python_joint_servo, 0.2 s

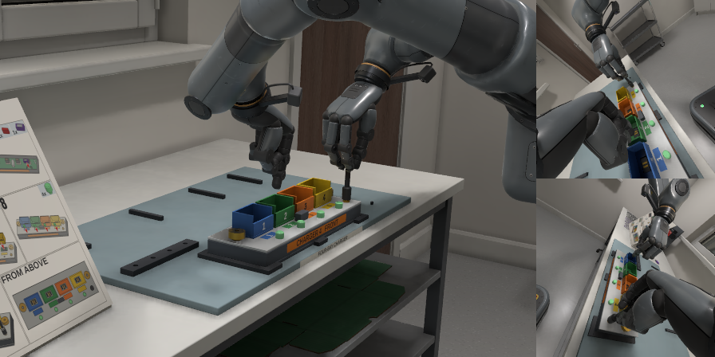R joints 134 74 -137 139 114 -15 -9, 433 -85 117, -1 0 -100, 34 94 0, 5, tips 17 36 124, 24 58 124, 6 58 125, -13 40 67. L joints 110 78 -127 110 -28 39 103, 477 119 121, 0 0 -100, -9 100 0, 0, tips 24 -44 81, 23 -47 124, 6 -44 75, -13 -40 67. Torso joints 516. Base. Camera -139 1297 476, 45 -85 -26, -88 -48 4
right.servo_j([2.330, 1.290, -2.391, 2.421, 1.983, -0.265, -0.159])
right.gripper.move(0.005)
right.move_thumb(0.017, 0.036, 0.124)
right.move_index(0.024, 0.058, 0.124)
right.move_middle(0.006, 0.058, 0.125)
right.move_ring(-0.013, 0.040, 0.067)
left.servo_j([1.925, 1.361, -2.213, 1.912, -0.489, 0.680, 1.792])
left.gripper.move(0.000)
left.move_thumb(0.024, -0.044, 0.081)
left.move_index(0.023, -0.047, 0.124)
left.move_middle(0.006, -0.044, 0.075)
left.move_ring(-0.013, -0.040, 0.067)
torso.move(0.516)
base.move(0.000, 0.000, 0.000)

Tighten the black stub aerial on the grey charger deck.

right.servo_j([2.184, 1.348, -2.212, 2.368, 2.142, -0.404, -0.426])
right.gripper.move(0.016)
right.move_thumb(0.017, 0.031, 0.124)
right.move_index(0.025, 0.063, 0.125)
right.move_middle(0.006, 0.064, 0.123)
left.servo_j([1.923, 1.357, -2.213, 1.910, -0.488, 0.678, 1.792])
left.move_thumb(0.024, -0.044, 0.080)
left.move_index(0.024, -0.047, 0.124)
left.move_ring(-0.013, -0.040, 0.068)
base.move(0.000, 0.000, -0.001)
